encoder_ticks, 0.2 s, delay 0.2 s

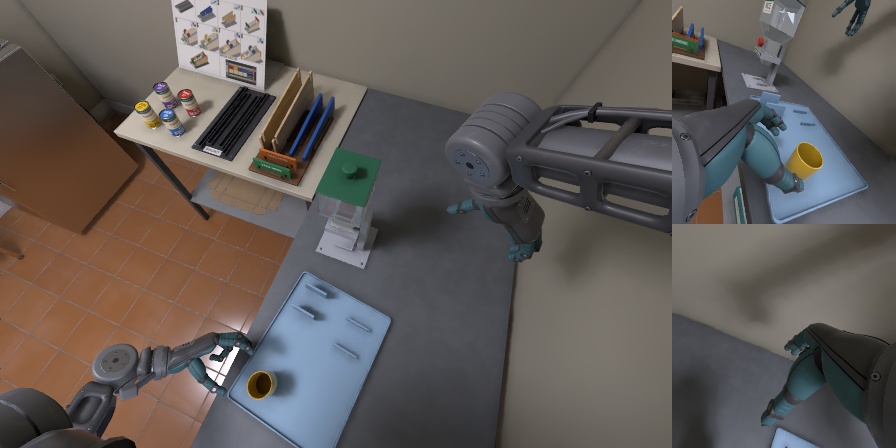R joints 134 12 -136 100 116 -83 162, 511 -133 372, 15 12 -98, -11 -99 -13, 96, tips 15 -12 123, 21 106 124, 4 106 125, -13 107 122. L joints -62 6 26 121 98 -70 -39, 126 231 90, -15 -83 -54, -99 17 1, 80, tips 15 1 124, 23 -94 125, 6 -94 126, -10 -40 66. Torso joints 499. Base. Head 22 63. Camera 218 24 803, 42 17 -89, 38 -93 0
3578,2184,497,3184,3368,1109,3888,96,15,-12,123,21,106,124,4,106,125,-13,107,122,1344,2113,2344,3427,3160,1254,1603,80,15,1,124,23,-94,125,6,-94,126,-10,-40,66,499,0,0,2048,2299,2769

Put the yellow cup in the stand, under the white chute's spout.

3578,2184,497,3183,3368,1109,3888,96,15,-12,123,21,106,124,4,106,125,-13,107,122,1352,2082,2285,3409,3115,1288,1569,80,14,1,124,23,-94,126,6,-94,126,-10,-40,66,499,0,0,2048,2298,2768
